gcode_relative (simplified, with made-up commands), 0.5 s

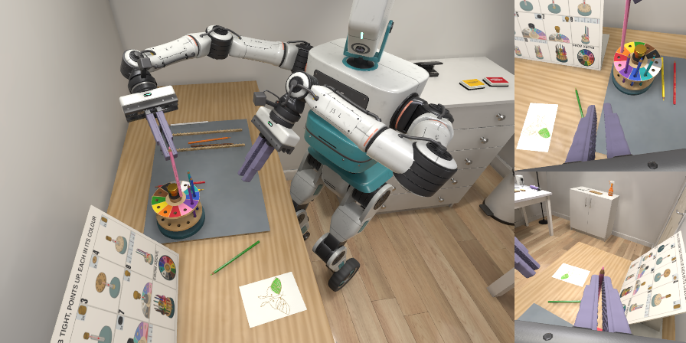R 651 -81 1161, 15 87 -47, 99 -17 1, 7. L 506 27 1086, 55 -10 -83, -17 -99 0, 13. Base. Camera 824 457 1640, -45 -54 -71, -78 62 2

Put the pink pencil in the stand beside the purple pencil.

T1 G91 G1 X-0.1 Y0.8 Z-42.2 A-0.4 B0.3 C0.0 S0.0
